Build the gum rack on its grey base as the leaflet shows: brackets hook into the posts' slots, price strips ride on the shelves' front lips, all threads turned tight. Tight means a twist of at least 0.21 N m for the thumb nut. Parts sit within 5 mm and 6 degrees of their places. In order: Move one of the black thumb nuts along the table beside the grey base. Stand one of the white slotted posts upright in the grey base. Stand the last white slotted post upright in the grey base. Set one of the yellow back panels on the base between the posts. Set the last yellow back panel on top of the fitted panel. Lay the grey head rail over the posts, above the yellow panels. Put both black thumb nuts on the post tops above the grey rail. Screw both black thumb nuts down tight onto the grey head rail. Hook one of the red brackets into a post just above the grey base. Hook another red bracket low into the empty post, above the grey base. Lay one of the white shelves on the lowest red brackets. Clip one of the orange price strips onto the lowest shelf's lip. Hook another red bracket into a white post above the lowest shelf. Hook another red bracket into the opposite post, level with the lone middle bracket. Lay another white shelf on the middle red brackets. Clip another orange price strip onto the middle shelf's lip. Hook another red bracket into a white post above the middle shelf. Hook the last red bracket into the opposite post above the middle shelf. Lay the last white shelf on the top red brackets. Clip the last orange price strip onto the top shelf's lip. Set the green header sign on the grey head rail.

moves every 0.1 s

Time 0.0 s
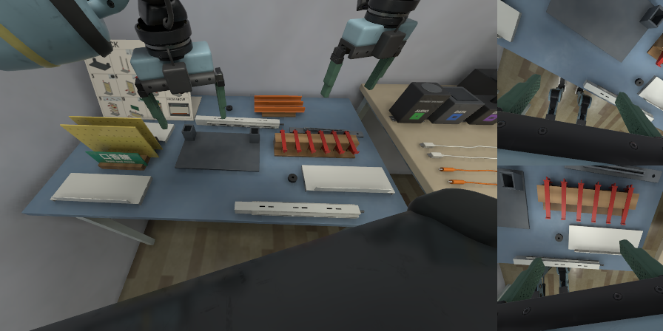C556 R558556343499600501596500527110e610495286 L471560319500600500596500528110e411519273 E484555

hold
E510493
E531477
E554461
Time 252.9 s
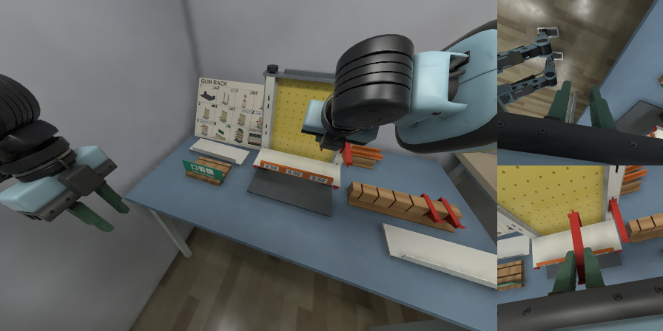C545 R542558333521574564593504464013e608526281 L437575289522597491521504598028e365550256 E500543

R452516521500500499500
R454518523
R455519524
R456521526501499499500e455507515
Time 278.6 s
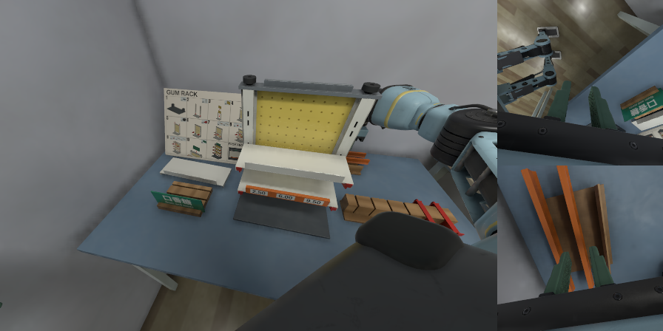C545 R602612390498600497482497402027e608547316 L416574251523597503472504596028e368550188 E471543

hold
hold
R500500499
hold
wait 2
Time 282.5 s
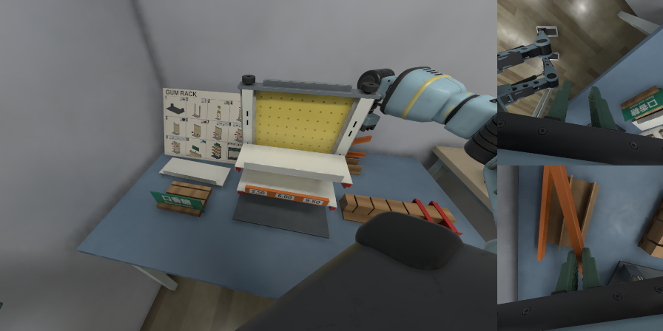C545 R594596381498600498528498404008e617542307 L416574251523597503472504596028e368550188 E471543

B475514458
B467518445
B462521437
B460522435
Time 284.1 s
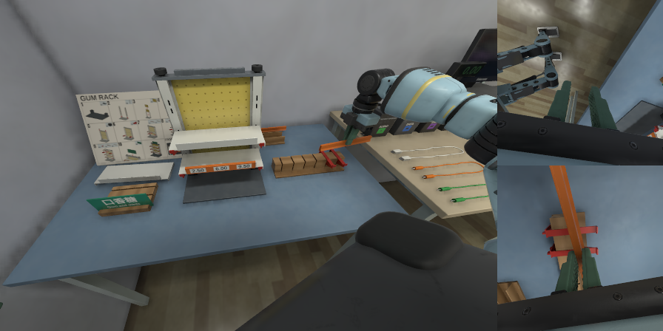C545 R594596381498600498529498404008e617542309 L416574251523597503472504596028e368550188 E471543

R484495493500489500500
R478493489501485500500
R476492486500482501500
R476491484500482501500
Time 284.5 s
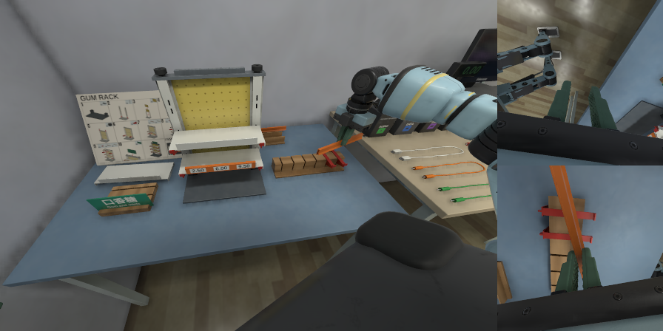C545 R587593378499600499545499411008e618542308 L416574251523597503472504596028e368550188 E471543

R476491483500482501500
R477491483500481501500
R478491483500481501500
R478490483500482500500
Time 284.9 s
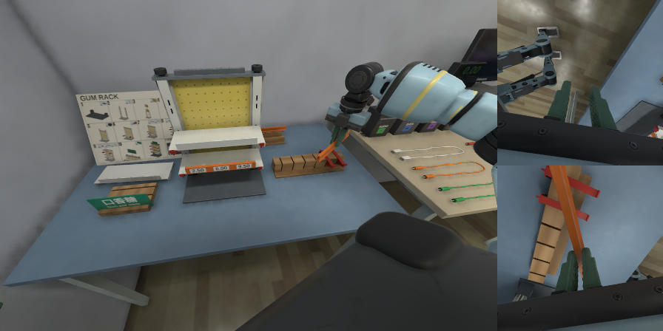C545 R575589370498600499571501430008e619541306 L416574251523597503472504596028e368550188 E471543

R478490483500482500500
R477489484501482501500
R477489484501482501500e498494501 Le500500500
R477489484500481500500
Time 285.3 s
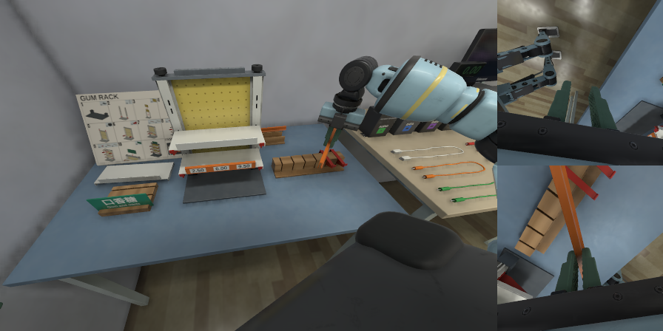C545 R566584362498600500587502451008e619540307 L416574251523597503472504596028e368550188 E471543

R477488484500481500500
R477488485500482500500
R477488486500482500500
R476488486500482500500
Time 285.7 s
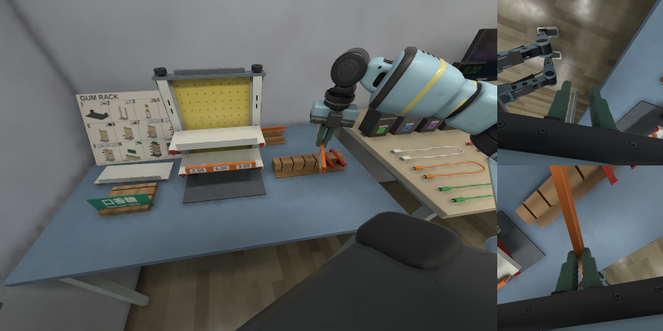C545 R556579356499600500597501478008e616538309 L416574251523597503472504596028e368550188 E471543

R476487487500481500500
R476487488500481500500
R475486489500482500500
R475487490501482500500e487490508
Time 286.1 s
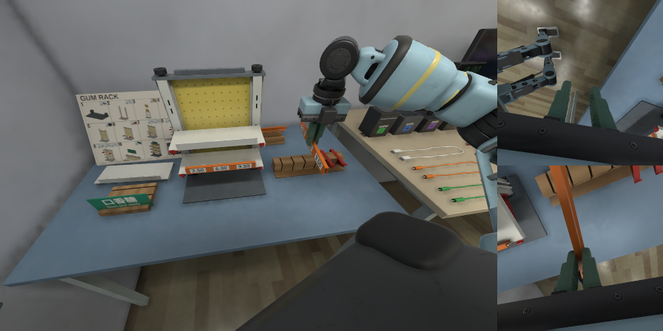C545 R545573350499600500600501506008e611536313 L416574251523597503472504596028e368550188 E471543

R475487491501482501500
R475486492500482500500
R474486494500482500500
R474487495500481500500
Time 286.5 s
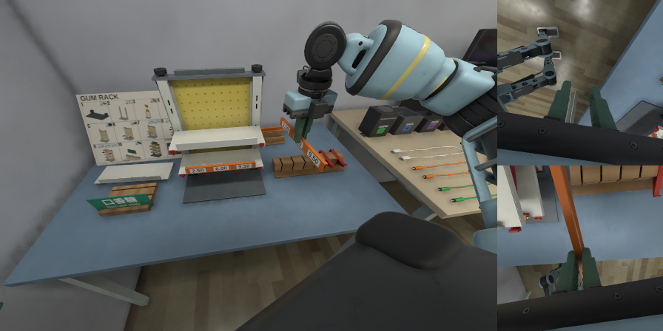C545 R535568347499600501595501530008e603532317 L416574251523597503472504596028e368550188 E471543

R474487495501481500500
R473487496501482500500
R473488497500482500500
R473489498500482500500e475490508
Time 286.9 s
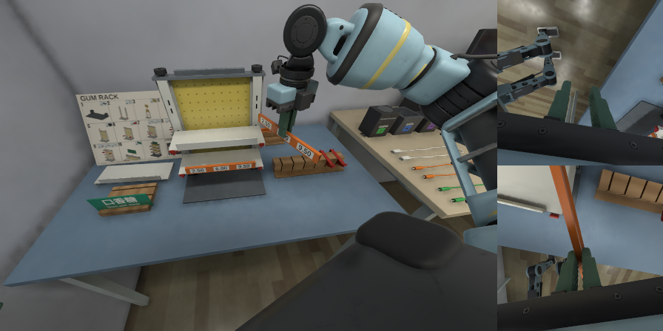C545 R524563345498600501583500555008e593529321 L416574251523597503472504596028e368550188 E471543

R473489499501482500500e474489507
R472489499501482500500e473492507
R471490500501482500500e473493506
R471492501500482499500e472493505
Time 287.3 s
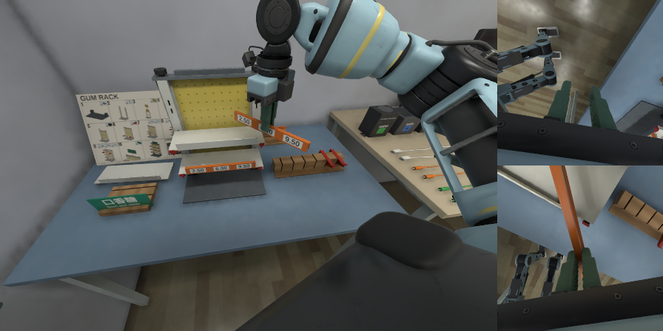C545 R510557344499600502562500578008e582525324 L416574251523597503472504596028e368550188 E471543

R471493502500481499500
R471495502501481500500
R471497502501482500500
R470499502501482500500
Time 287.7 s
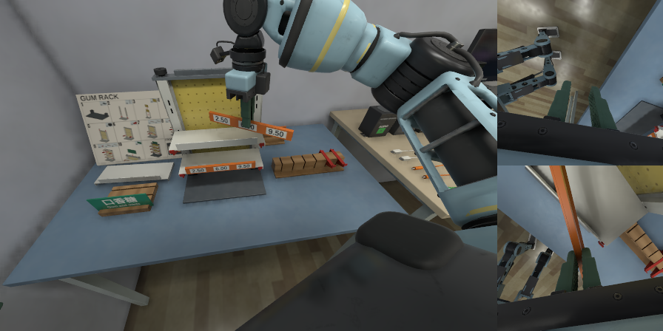C545 R497555345499600502538499593008e569523326 L416574251523597503472504596028e368550188 E471543

R470501502500482500500
R471504502500482500500
R472508502501482500500
R474512502501482500500e476502499
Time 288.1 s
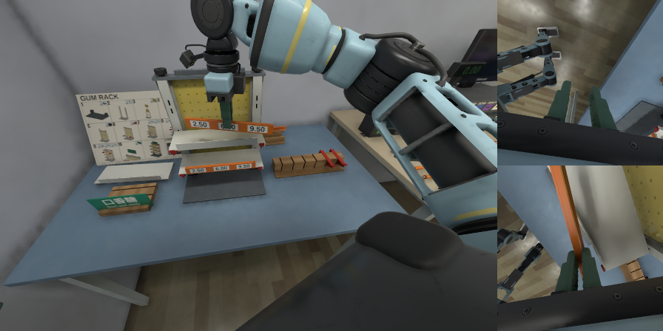C545 R485557346499600502511498599008e557524326 L416574251523597503472504596028e368550188 E471543

R477515502500482500500
R484515503500485500500
R492514503501490500500
R497508502501495500500
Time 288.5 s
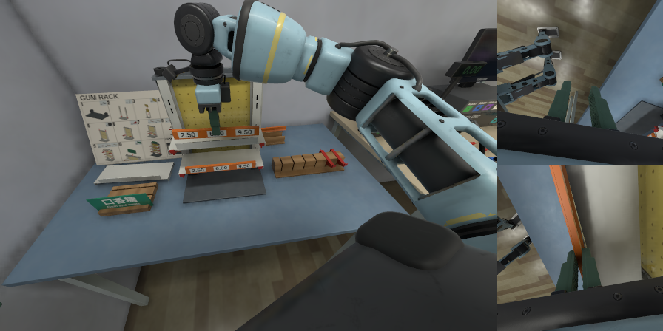C545 R477563347499600502489498599008e550526326 L416574251523597503472504596028e368550188 E471543

R499503501500498500500
hold
hold
R499503500500500499500
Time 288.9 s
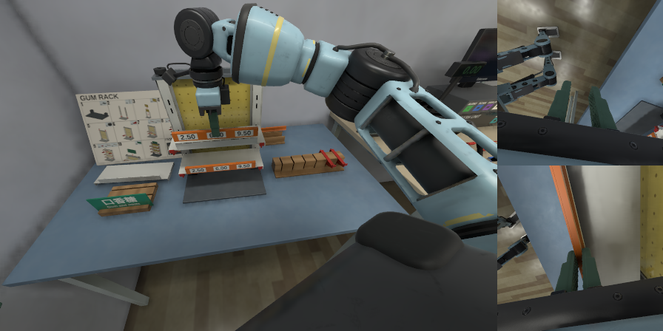C545 R477564347499600502487498599008e550526326 L416574251523597503472504596028e368550188 E471543

R499506501
R499509501500499499500
R499509501
R499508501
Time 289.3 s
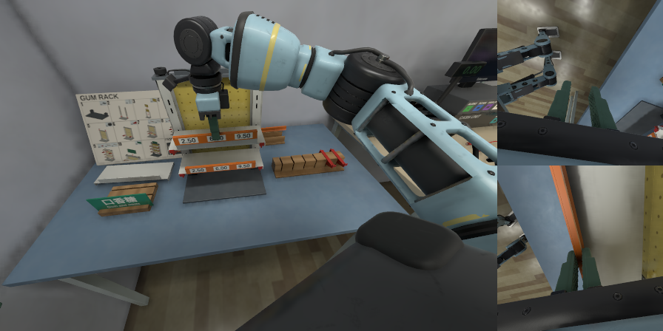C545 R477567348500600502486498599008e549528326 L416574251523597503472504596028e368550188 E471543

R500507502
R500507502
R500507502
R500507501
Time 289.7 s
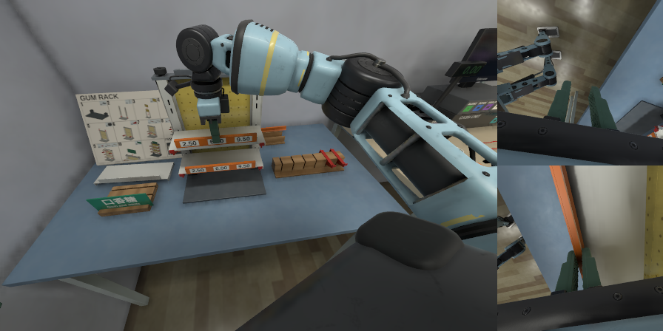C545 R476570349500600502487498599008e549530326 L416574251523597503472504596028e368550188 E471543

R500507501
R500506501
R500505500
R500503500
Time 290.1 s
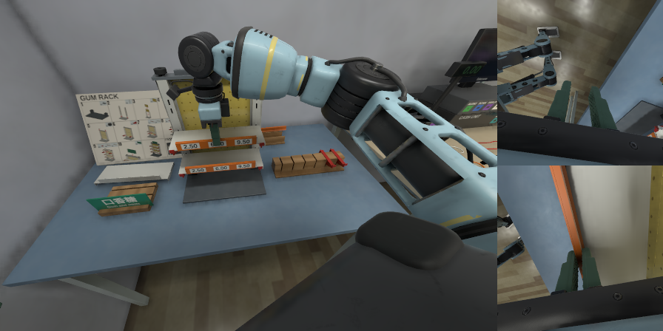C545 R476572349500600502486498599008e549531327 L416574251523597503472504596028e368550188 E471543

hold
hold
R500502500500500499524
hold
hold
